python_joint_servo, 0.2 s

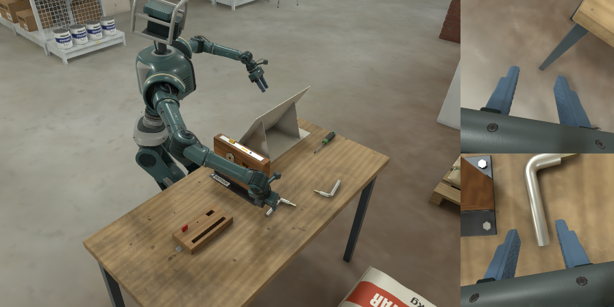R joints 70 74 -90 57 -57 64 -82, 468 -554 54, 26 34 -90, 81 -59 1, 44. L joints 49 70 -60 94 -101 47 -4, 541 379 89, 53 -24 -82, -41 -91 0, 43. Torso joints 399. Base. Camera 292 -1632 1131, 2 80 -60, 100 -2 0
right.servo_j([1.218, 1.290, -1.570, 1.003, -0.997, 1.117, -1.433])
right.gripper.move(0.044)
left.servo_j([0.863, 1.230, -1.047, 1.639, -1.756, 0.823, -0.076])
left.gripper.move(0.043)
torso.move(0.399)
base.move(0.000, 0.000, 0.000)

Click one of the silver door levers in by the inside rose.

right.servo_j([1.218, 1.289, -1.569, 1.000, -0.993, 1.119, -1.434])
left.servo_j([0.862, 1.229, -1.048, 1.639, -1.757, 0.821, -0.076])
